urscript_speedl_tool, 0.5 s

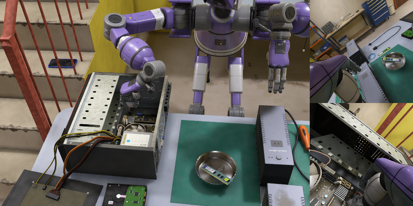R -182 1122 1142, -5 100 1, -99 -5 13, 12, tips 15 28 124, 15 66 125, 7 43 74, -10 40 66. L 346 885 1001, 0 100 0, 15 0 99, 96, tips 15 12 123, 21 -106 124, 4 -106 125, -13 -107 122. Camera 1194, -5 70 71, 100 7 0

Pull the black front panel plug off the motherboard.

speedl(in_tool([-0.004, 0.007, 0.065, -0.06, -0.01, 0.05]), a=5) # right
rq_move(230) # right
set_thumb([0.000, 0.001, 0.000]) # right
set_index([0.000, -0.003, 0.000]) # right
set_middle([0.000, 0.000, 0.000]) # right
set_ring([0.000, 0.000, 0.002]) # right
speedl(in_tool([0.000, 0.000, 0.000, 0.00, 0.00, 0.00]), a=5) # left
rq_move(0) # left
set_thumb([0.000, 0.000, 0.000]) # left
set_index([0.000, 0.000, 0.000]) # left
set_middle([0.000, 0.000, 0.000]) # left
set_ring([0.000, 0.000, 0.000]) # left
